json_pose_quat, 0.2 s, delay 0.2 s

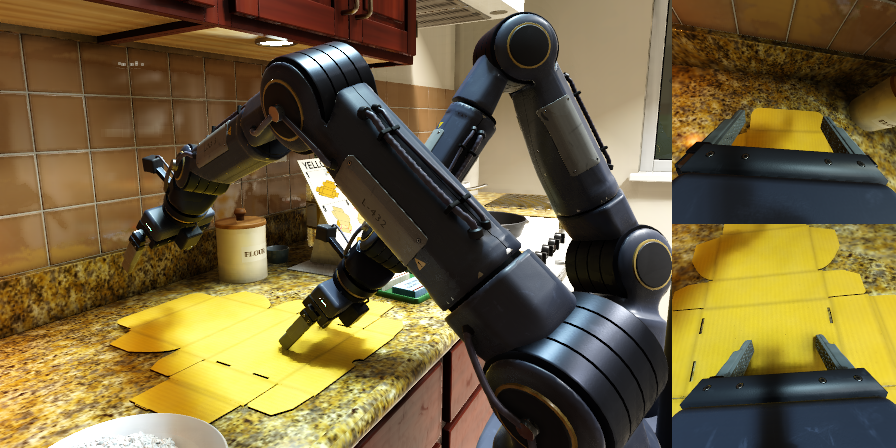R 480 -3 18, 69 -1 -72, -1 -100 0, 90. L 746 63 130, 72 -15 -68, -8 -99 13, 110. Base. Camera 5 635 341, 54 -82 -19, -84 -54 -2
{"right": {"position": [0.480, -0.003, 0.018], "rotation": [0.002, 0.928, -0.006, 0.372], "gripper": 0.090}, "left": {"position": [0.746, 0.063, 0.130], "rotation": [0.076, 0.916, -0.013, 0.394], "gripper": 0.110}, "base": [0.000, 0.000, 0.000]}

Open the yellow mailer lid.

{"right": {"position": [0.480, -0.004, 0.006], "rotation": [0.002, 0.933, -0.003, 0.359]}, "left": {"position": [0.755, 0.065, 0.118], "rotation": [0.076, 0.918, -0.013, 0.389]}}
